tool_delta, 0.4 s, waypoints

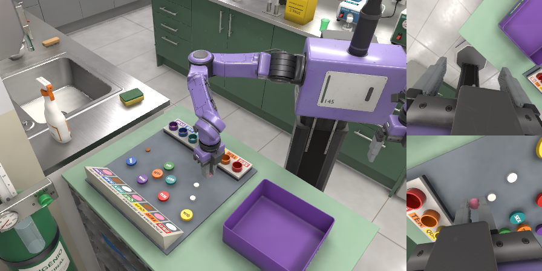R 29 881 789, 0 100 0, -78 0 -62, 18. L 501 640 626, 0 100 0, -98 0 17, 94. Base. Camera 1845, 1 67 74, 100 -1 0

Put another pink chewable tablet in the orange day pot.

R472410494501499501497 L500500500500500500500 B501500500
